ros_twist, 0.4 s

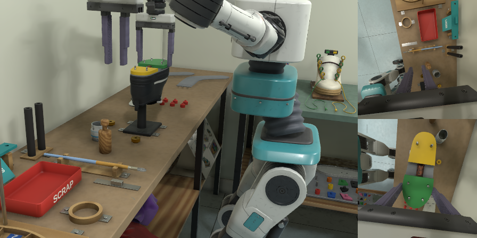R 432 -45 219, 0 0 -100, 100 0 0, 99. L 396 363 296, 0 0 -100, 100 0 0, 30. Base. Camera -19 1282 485, 24 -91 -32, -96 -27 4

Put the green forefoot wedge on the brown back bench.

right_twist: {linear: {x: -0.006, y: -0.104, z: 0.082}, angular: {x: 0.00, y: 0.00, z: 0.00}}
right_gripper: {position: 0.093}
left_twist: {linear: {x: 0.000, y: 0.000, z: 0.000}, angular: {x: 0.00, y: 0.00, z: 0.00}}
left_gripper: {position: 0.030}
cmd_vel: {linear: {x: 0.000, y: 0.000}, angular: {z: 0.000}}
